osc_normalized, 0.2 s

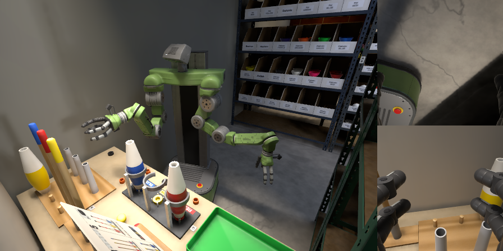R 624 -254 940, 87 -48 -9, -49 -87 0, 71, tips 18 -43 146, 18 44 146, -18 43 146, -18 -44 147. L 187 561 513, 0 0 -100, 94 33 0, 126, tips 18 74 147, 18 -74 147, -18 -74 147, -18 74 147. Base. Camera 1194 445 1341, -84 -31 -45, -32 95 -5

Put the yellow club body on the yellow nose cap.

[0.096, -0.250, -0.076, -0.016, -0.024, -0.031, -0.13, 0.000, 0.000, 0.000, 0.000, 0.000, 0.000, 0.000, 0.000, 0.000, 0.000, 0.000, 0.000, 0.000, 0.000, 0.000, 0.000, 0.000, 0.000, -1.00, 0.000, 0.000, 0.000, 0.000, 0.000, 0.000, 0.000, 0.000, 0.000, 0.000, 0.000, 0.000, 0.000, 0.000, 0.000]
